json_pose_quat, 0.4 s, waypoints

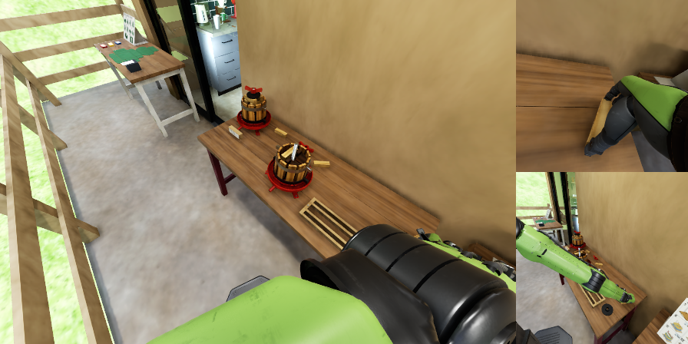R 57 -737 25, 29 -3 -96, -8 -100 0, 60, tips 15 -5 125, 15 98 126, 6 43 68, -10 41 60. Base. Head -23 53. Camera 119 -29 806, 56 -24 -80, -39 -92 0
{"arm": {"position": [0.057, -0.737, 0.025], "rotation": [0.008, 0.988, -0.040, 0.149], "gripper": 0.060, "thumb": [0.015, -0.005, 0.125], "index": [0.015, 0.098, 0.126], "middle": [0.006, 0.043, 0.068], "ring": [-0.010, 0.041, 0.060]}, "base": [0.000, 0.000, 0.000], "head": [-0.400, 0.919]}

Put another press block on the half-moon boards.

{"arm": {"position": [0.057, -0.737, 0.045], "rotation": [0.002, 0.989, -0.041, 0.144], "gripper": 0.046, "thumb": [0.015, 0.015, 0.126], "index": [0.016, 0.079, 0.128], "middle": [0.006, 0.043, 0.064], "ring": [-0.010, 0.042, 0.057]}, "head": [-0.385, 0.924]}
